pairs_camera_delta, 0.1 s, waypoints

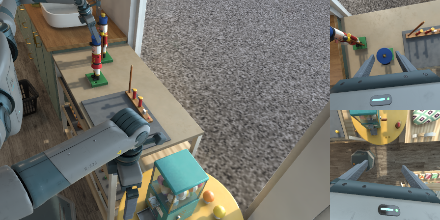R -118 227 750, -16 73 67, 33 68 -66, 128. L -416 -437 1625, 14 59 79, 51 64 -57, 79. Base. Camera 1168, 16 -73 -67

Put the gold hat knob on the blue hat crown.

R: position x=+0 y=+1 z=+0 rotation rx=+0.1 ry=+0.1 rz=+0.0 | L: position x=-1 y=-9 z=-34 rotation rx=+0.0 ry=+0.0 rz=+0.2 grip=-3 | base forward=+0 left=-1 turn_left=+0.0
